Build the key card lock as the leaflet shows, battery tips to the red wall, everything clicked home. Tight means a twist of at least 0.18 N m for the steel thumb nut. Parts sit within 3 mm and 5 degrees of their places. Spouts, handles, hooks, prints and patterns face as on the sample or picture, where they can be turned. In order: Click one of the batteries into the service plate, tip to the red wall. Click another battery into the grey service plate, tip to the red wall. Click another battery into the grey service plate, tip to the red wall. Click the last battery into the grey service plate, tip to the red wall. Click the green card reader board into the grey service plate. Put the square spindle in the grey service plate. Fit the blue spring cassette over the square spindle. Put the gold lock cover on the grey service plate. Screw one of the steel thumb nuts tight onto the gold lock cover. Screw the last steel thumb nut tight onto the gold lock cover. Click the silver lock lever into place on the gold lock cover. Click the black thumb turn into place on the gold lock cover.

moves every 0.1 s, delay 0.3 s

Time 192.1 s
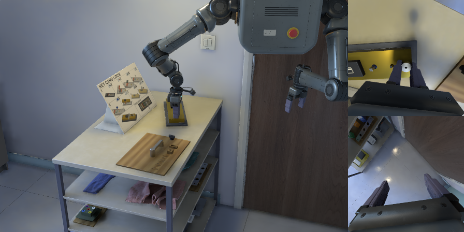C526 R656737760494599510582499557094e672672669 L500750768500600500482500402025e476643707

L500500500500550500500
L500500500500553500500
L500500500500553500500
L500500499500554500500
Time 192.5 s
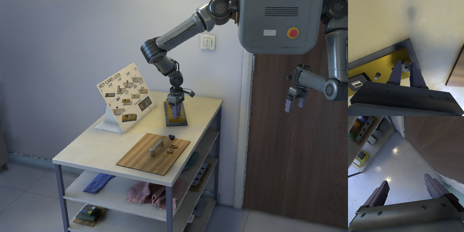C526 R656737760494599510582499557094e672672669 L500750768500600500444500417025e473639710

L500500499500554500500
L500500499500554500500
L499500499500554500500
L499500499500554500500
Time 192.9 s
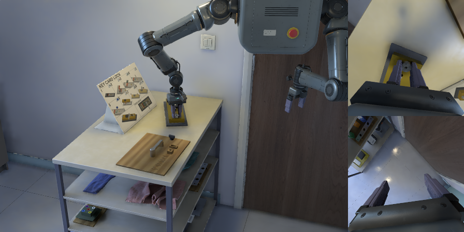C526 R656737760494599510582499557094e672672669 L500750768500600500401500484025e470633717

L499500499500554501500
L499500499500554501500
L499500499500554500500
L499500499500554500500
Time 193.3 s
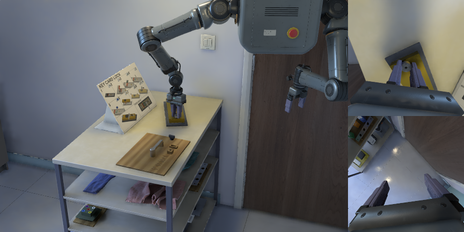C526 R656737761494599510582499557094e672672669 L500750768501600500428500570025e468629722

L499500500500554501500
L499500500500554501500
L499500500500553501500
L499500500500554501500
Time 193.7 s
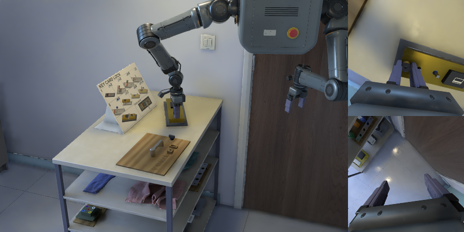C526 R656737761494599510582499557094e672672669 L500750768501600500493500600025e467627725

L499500500500554500500
L499500500500554500500
L499500500500554500500
L499500500500554500500
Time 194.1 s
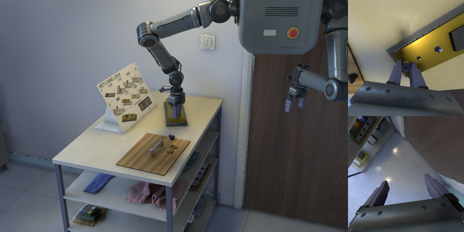C526 R656737760494599510582499557094e672672669 L500750768500600500568500573025e467626727

L499500500500554501500
L499500500500554501500
L499500500500552500500
L499500500500546500500
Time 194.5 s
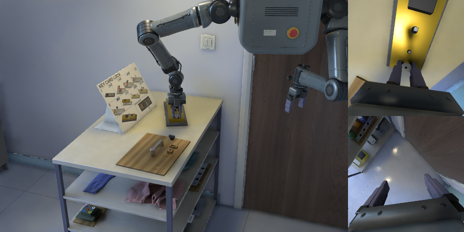C526 R656737760494599510582499557094e672672669 L500750768500600500599500489025e467624729

L499500500500537500508
L500500500500521500500
hold
hold
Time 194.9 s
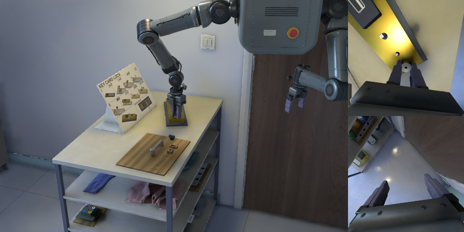C526 R656737760494599510582499557094e672672669 L500750768500600500571500430025e467624730

hold
hold
L500500500
hold
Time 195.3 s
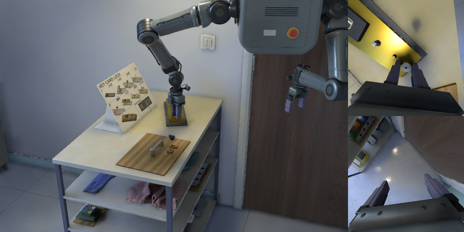C526 R656737760494599510582499557094e672672669 L500750768500600500557500418033e467623730

hold
L500500500500485500500
L500500500500469500500
L500500500500458500500
L500500500500450500500
L500500500500446500500
L500501500500446500500
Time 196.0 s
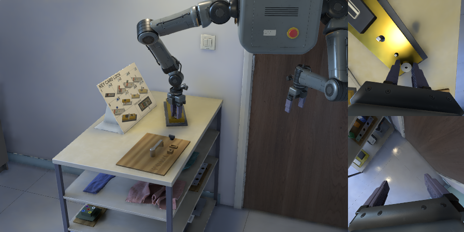C526 R656737760494599510582499557094e672672669 L500750768500600500574500433033e467624730

L500500500500446500500
L500500500500446500500
L500500500500446500500
L501500500500446500500
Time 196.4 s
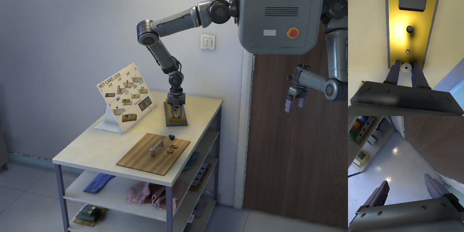C526 R656737760494599510582499557094e672672669 L500750768500600500600500506033e467625729

L501500500500446500500
L500500500500446500500
L499500500500446500500
L500500500500446500500
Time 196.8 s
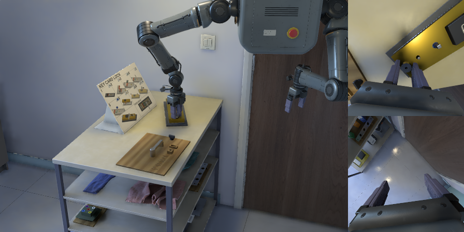C526 R656737760494599510582499557094e672672669 L500750768500600500563500578033e467626727

L500500500500446500500
L500500500500447500500e502507491
L500500500500447500500
L500500499500446500500
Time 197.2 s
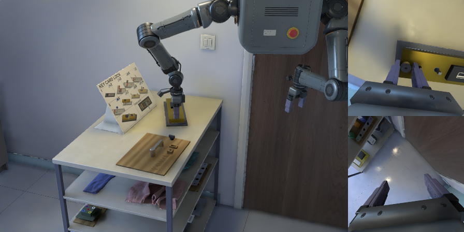C526 R656737760494599510582499557094e672672669 L500750768500600500485500599033e467627725

L500500500500446500500
L500500501500446500500
L500500500500446500500
L500500500500446500500
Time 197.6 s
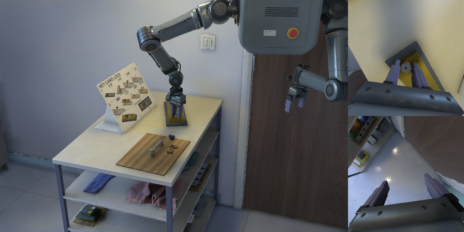C526 R656737760494599510582499557094e673673669 L500750767500600500418500557033e468630721

L501501500500446500500
L500500500500446500500
L500500500500446500500
L500500500500448500500
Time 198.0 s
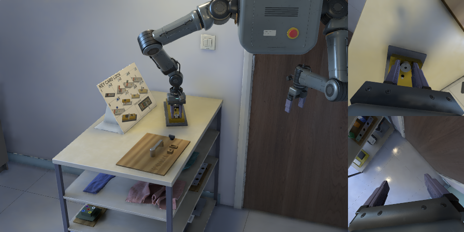C526 R656737760494599510582499557094e673673669 L500750768500600500403500478033e470633717

L500500500500454500500
L500500500500464500500
L500500500500480500500e509511490
L500500500500493500500
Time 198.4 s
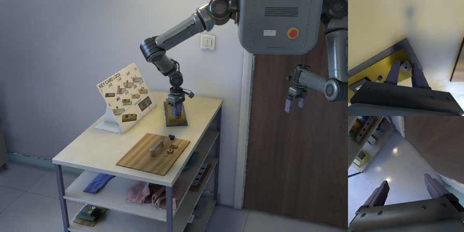C526 R656737760494599510582499557094e673673669 L500750768500600500457500410033e475641708

hold
L499500501500500501487
hold
hold
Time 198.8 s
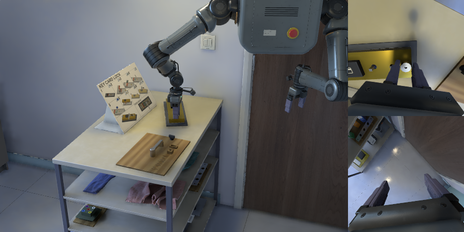C526 R656737760494599510582499557094e673672669 L500750767500600500483500402033e477644706

hold
hold
hold
L500500500500500500494
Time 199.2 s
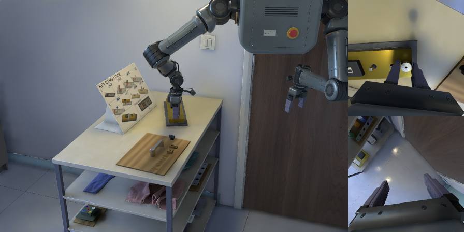C526 R656737760494599510582499557094e672672669 L500750768499600500483500402025e477644706

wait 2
L500500500500513500500
L500500500500528500500
L500500500500538500500
L500500499500543500500
L500500499499546500500
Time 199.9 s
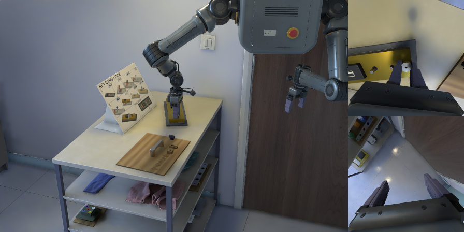C526 R656737760494599510582499557094e672672669 L500750768499600500469500405024e476643707

L500500499499547500500
L500500499499547500500
L500500499499547500500
L500500499499547500500
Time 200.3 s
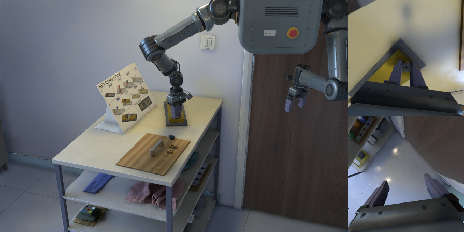C526 R656737760494599510582499557094e672672669 L500750768500600500417500444024e472638712

L499500499499547500500
L499500499499546500500
L499500499499546501500
L499500499499547501500
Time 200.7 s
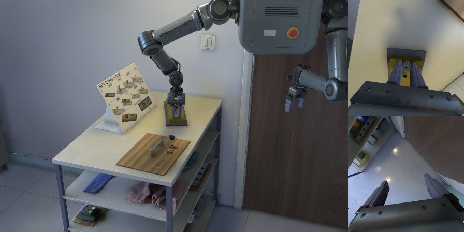C526 R656737760494599510582499557094e673672669 L500750768500600501401500513024e470633717

L499500499499547501500
L498500499499547501500
L498500499499547501500
L498501499499547501500
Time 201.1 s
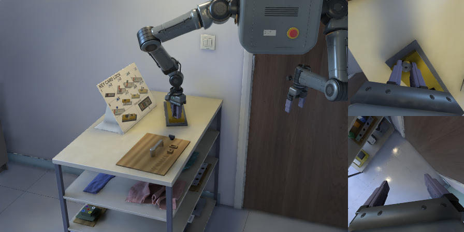C526 R656737761494599510582499557094e673672669 L500750768500600500434500575024e468630721

L498501499499547501500
L498501500499548501500
L500500500500490500500
hold
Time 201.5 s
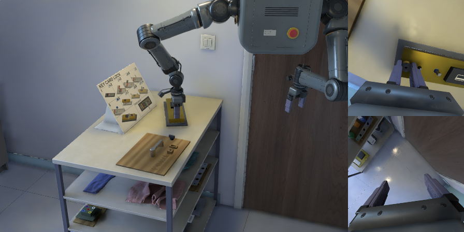C526 R656737760494599510582499557094e673672669 L500750768500600500507500600025e467627725

hold
hold
hold
L501500500500505500500
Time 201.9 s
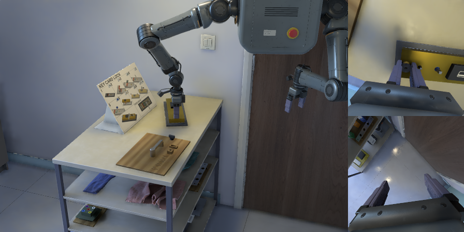C526 R656737760494599510582499557094e672672669 L500750768500600500498500600025e467628725

L501500500500511500500
L501500500500514500500
L501500500500513500500
L500500500500509500500
L500500500
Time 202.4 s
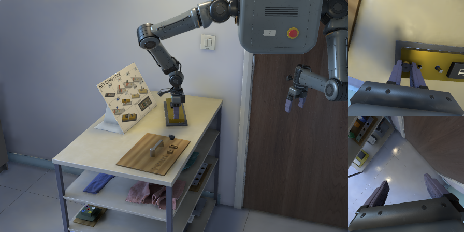C526 R656737760494599510582499557094e673672669 L500750768499600500505500600025e467628725

hold
hold
L500500500500502500510
L500500500500502500509
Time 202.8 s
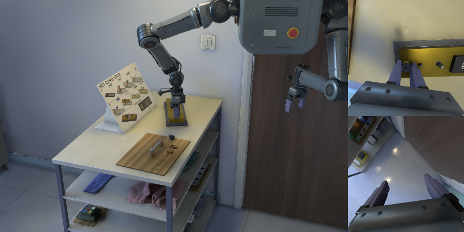C526 R656737760494599510582499557094e673672669 L500750768499600500516500599025e467627725

hold
hold
hold
hold
hold
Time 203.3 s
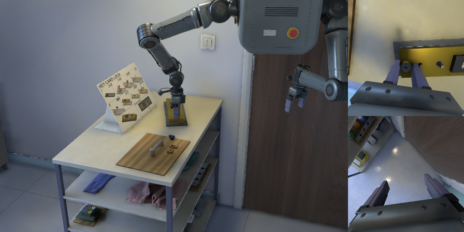C526 R656737760494599510582499557094e672672669 L500750768499600500517500599035e467627725

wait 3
L500495500
L499488498500499500500
L497482491499496501500
L493479481497493502511
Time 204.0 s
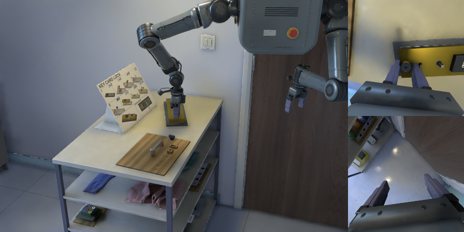C526 R656737760494599510582499557094e672672669 L500750768499600500518500598034e467627725

L489483469496488503500
L487489460495485504500
L486494456494484504500
L486497457494483505500
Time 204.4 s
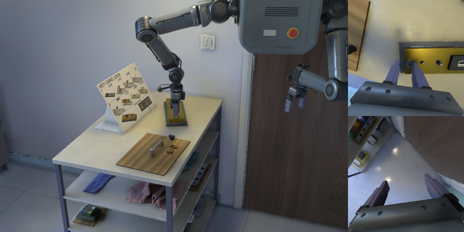C526 R656737760494599510582499557094e672672669 L499743763498600498512502599034e465618727

L486499457495483505500
L486500457496484506500
L485500457495484506500
L485500457495484506500
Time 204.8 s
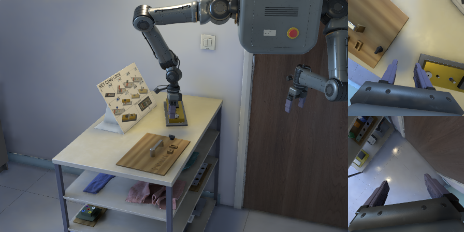C526 R656737760494599510582499557094e672672669 L492740745493599489487510599045e463607729

L485499456496484507500
L486499456496484508500
L486499457496485508500
L486500457497485508500
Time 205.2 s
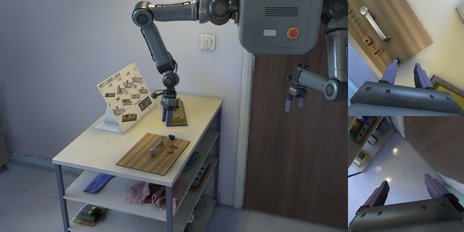C526 R656737760494599510582499557094e672672669 L486740726488597480462514591045e463603730

L486499457497485509500
L486500457497485509500
L485502457497485509500
L486503457497485509500
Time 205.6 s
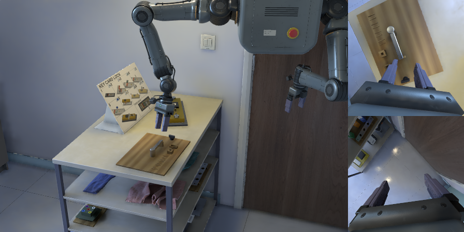C526 R656737760494599510582499557094e672672669 L479740707482594471439512578045e463603730

L488506462498487509500
L490510469498490508500
L494511481499494505500
L497510491500497502500
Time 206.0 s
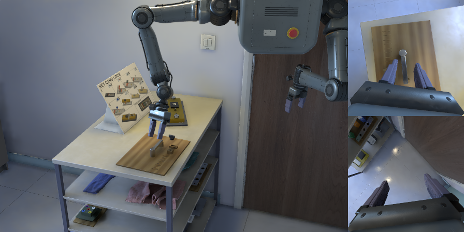C526 R656737760494599510582499557094e672672669 L472740687477590462421506561045e463606726

L499507498
L500505500
hold
hold
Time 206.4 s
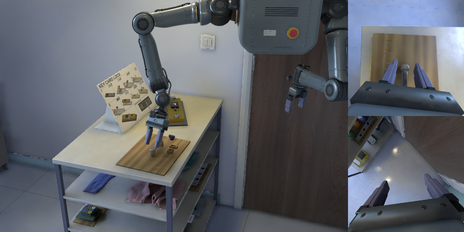C526 R656737760494599510582499557094e673672669 L469745678474587458415500553045e463612721

hold
hold
hold
L500503501499500500500
L500508501
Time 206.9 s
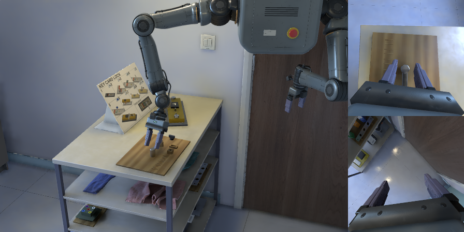C526 R656737760494599510582499557094e672672669 L469746678474587458415500552045e463613720

L500513500
L500515499
L500513500
L500509500
